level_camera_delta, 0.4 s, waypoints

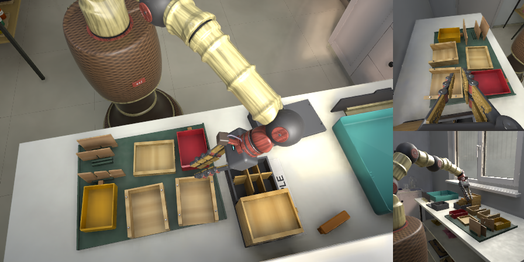R 6 706 253, -66 75 -7, -10 1 100, 21. Camera 853, -1 88 47, 100 1 0

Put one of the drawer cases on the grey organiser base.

R498526501
